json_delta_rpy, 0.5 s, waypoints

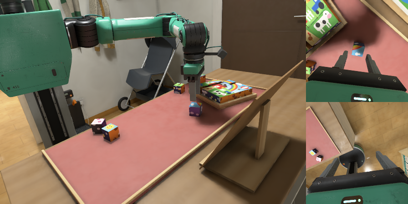R 516 -199 330, 0 0 -100, 0 -100 0, 110. L 514 503 88, -1 1 -100, 62 -78 -1, 54. Base. Camera 1077 72 385, -83 38 -41, 46 88 -11

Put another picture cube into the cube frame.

{"right": {"position": {"x": -1.1, "y": 0.6, "z": 0.8}, "rotation": {"roll": 0.1, "pitch": -0.1, "yaw": 0.0}}, "left": {"position": {"x": 2.2, "y": -1.5, "z": -39.9}, "rotation": {"roll": -0.1, "pitch": 0.0, "yaw": -1.3}}}
